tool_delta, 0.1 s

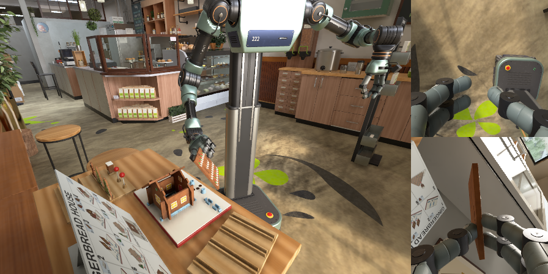R -11 325 573, 20 -15 -97, 77 -59 25, 0, tips 0 -9 145, 12 8 147, -12 8 146. L 719 214 881, 0 100 0, -96 0 -26, 17, tips 0 18 146, 12 -17 147, -12 -17 146. Base. Camera 546, -1 42 91, 100 2 0

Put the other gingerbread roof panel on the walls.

R505486496517491505499t500519490i500484492m500484492 L500500500500500500501t500501500i500500500m500500500 B500500500
